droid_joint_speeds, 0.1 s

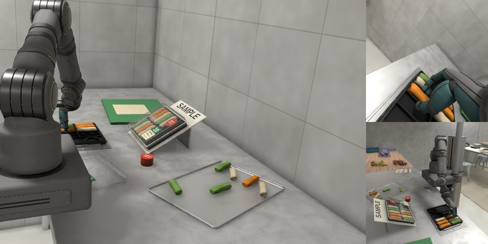R joints -71 48 -3 95 -75 -17 60, 204 522 30, 0 9 -100, 0 100 9, 24, tips 11 16 104, 17 52 105, 3 53 105. Torso joints 568. Base. Camera 13 -848 510, 41 86 -30, 91 -41 9

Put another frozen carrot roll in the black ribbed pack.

[0.03, -0.35, -0.05, 0.21, -0.53, -0.03, 0.50, 0.70, 0.000, 0.000, 0.000, 0.000, 0.000, 0.000, 0.000, 0.000, 0.000, -0.002, 0.000, 0.000, 0.00]
